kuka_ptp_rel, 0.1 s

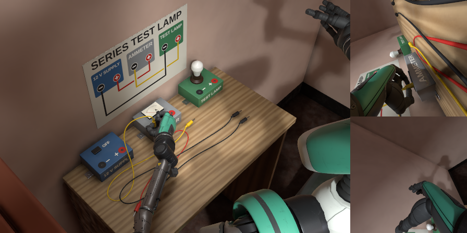R joints 116 56 -66 129 -140 89 -3, 513 -148 503, 86 50 12, 51 -80 -32, 96, tips 15 -12 123, 21 106 124, 4 106 125, -13 107 122, -28 104 102. L joints 37 63 -42 107 4 -24 -13, 639 300 66, 85 41 -33, -45 89 -3, 2, tips 17 -34 106, 18 -58 109, 6 -45 63, -10 -43 55, -22 -42 50. Torso joints 218. Base. Camera -261 510 1153, 62 -20 -76, -32 -95 -1

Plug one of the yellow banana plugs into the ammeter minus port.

L: PTP_REL {A1 -1.85, A2 0.45, A3 1.21, A4 2.20, A5 -1.35, A6 -1.72, A7 1.35}
L: GRIP(5.2)
L: SET_thumb({thumb_x 0.0, thumb_y 1.7, thumb_z -0.8})
